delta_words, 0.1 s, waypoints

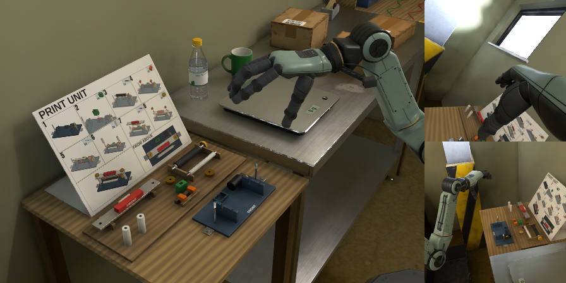R 99 512 885, -56 82 -12, -80 -57 -17, 115, tips 19 -13 148, 27 125 149, 5 126 150, -16 126 145. Base. Camera 813, -1 56 83, 100 2 0

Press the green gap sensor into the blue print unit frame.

R left 1t500500500i500500500m500500500r500500500 B548500500
